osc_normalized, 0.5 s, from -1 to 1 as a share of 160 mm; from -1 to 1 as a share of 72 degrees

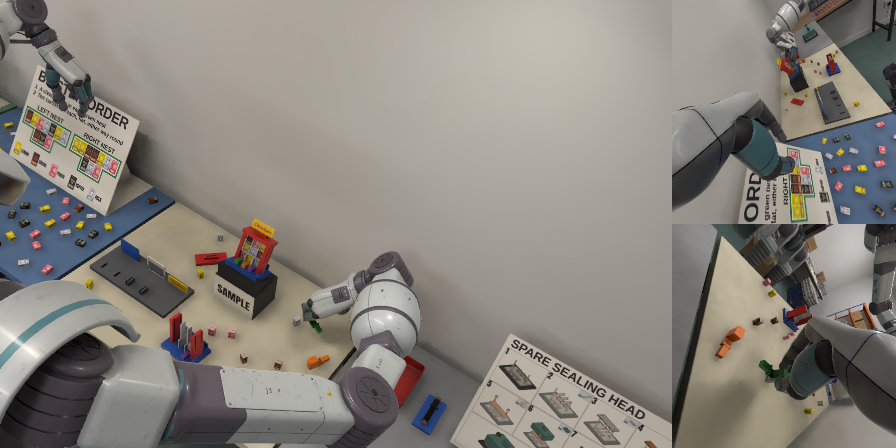R 701 -231 82, 19 44 -88, -85 53 8, 3, tips 21 40 153, 25 73 155, 9 55 79. L 675 564 329, 0 0 -100, -26 96 0, 16, tips 22 -32 153, 23 -84 154, 9 -54 93. Base. Camera -224 -643 1274, 69 30 -66, 53 -83 17

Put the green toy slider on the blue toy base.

[-0.724, 0.248, 0.070, 0.004, 0.000, -0.160, 1.00, 0.000, 0.000, 0.000, 0.000, 0.000, 0.000, 0.000, 0.006, -0.002, 0.000, 0.000, 0.000, 0.000, 0.000, 0.000, 0.72, 0.000, 0.000, 0.000, 0.000, 0.000, 0.000, 0.000, 0.000, 0.000, 0.000, 0.000, 0.000]
